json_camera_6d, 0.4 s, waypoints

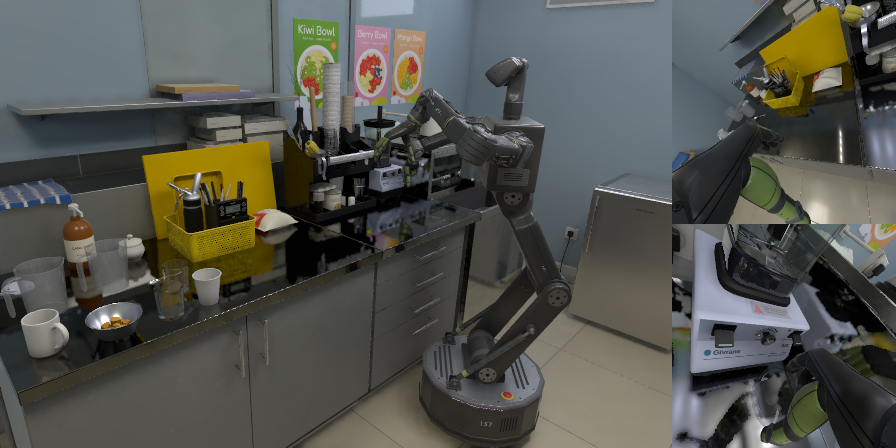R 370 -218 2419, -3 94 34, 1 -34 94, 58, tips 15 -2 124, 15 96 126, 6 44 66, -9 41 59, -21 41 54. L 201 -221 1580, -2 94 33, 99 7 -15, 96, tips 15 12 123, 21 -106 124, 4 -106 125, -13 -107 122, -28 -104 102. Base. Camera 707, 2 -94 -33
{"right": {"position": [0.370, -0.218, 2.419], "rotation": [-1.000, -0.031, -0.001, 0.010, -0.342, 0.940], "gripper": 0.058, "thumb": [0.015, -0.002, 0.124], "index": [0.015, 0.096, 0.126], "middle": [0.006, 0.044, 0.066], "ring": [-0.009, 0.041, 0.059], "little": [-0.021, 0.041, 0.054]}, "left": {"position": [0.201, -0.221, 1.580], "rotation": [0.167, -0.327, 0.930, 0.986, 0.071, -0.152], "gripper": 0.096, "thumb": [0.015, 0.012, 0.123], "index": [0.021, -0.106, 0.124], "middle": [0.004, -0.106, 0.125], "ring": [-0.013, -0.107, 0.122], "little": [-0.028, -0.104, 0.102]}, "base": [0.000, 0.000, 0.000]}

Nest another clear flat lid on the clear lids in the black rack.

{"right": {"position": [0.316, -0.270, 2.337], "rotation": [-0.898, 0.093, -0.430, -0.428, -0.412, 0.804], "gripper": 0.043, "thumb": [0.015, 0.005, 0.125], "index": [0.016, 0.089, 0.127], "middle": [0.006, 0.044, 0.066], "ring": [-0.010, 0.041, 0.060], "little": [-0.021, 0.041, 0.054]}, "left": {"position": [0.200, -0.221, 1.580], "rotation": [0.167, -0.328, 0.930, 0.986, 0.072, -0.152], "gripper": 0.096, "thumb": [0.015, 0.012, 0.123], "index": [0.021, -0.106, 0.124], "middle": [0.004, -0.106, 0.125], "ring": [-0.013, -0.107, 0.122], "little": [-0.028, -0.104, 0.102]}, "base": [0.000, 0.000, 0.000]}
